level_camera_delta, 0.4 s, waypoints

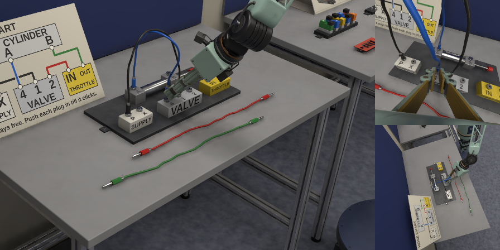R 35 887 1628, -54 76 35, 53 -1 85, 12. Camera 977, 4 52 85, 100 -8 0

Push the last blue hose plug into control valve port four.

R500513500500500500488
